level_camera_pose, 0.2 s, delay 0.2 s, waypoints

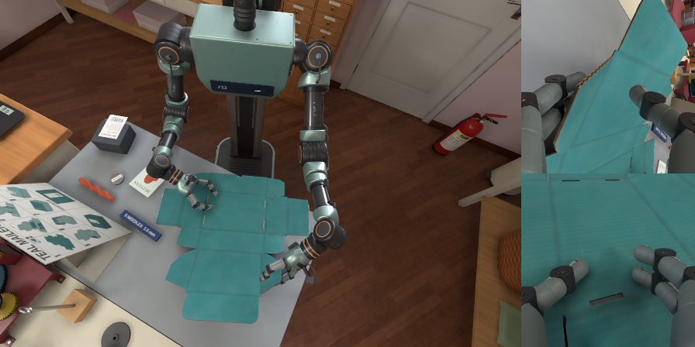R -134 895 317, 81 46 -37, -33 -16 -93, 43, tips 0 -28 144, 12 32 147, -12 31 146. L 82 790 29, -66 59 -46, -68 -73 3, 42, tips 0 29 145, 12 -28 147, -12 -32 147. Base. Camera 914, 6 90 44, 100 -7 0
R466724329581546463467484407043t500500500i500500500m500500500 L521698257434559454432427503042t500500500i500500500m500500500 B500500500

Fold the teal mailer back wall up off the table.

R466728329579549463466484407059t500485503i500500501m500502501 L520685271421550464438436545050t500505500i500494500m500499499 B500500499
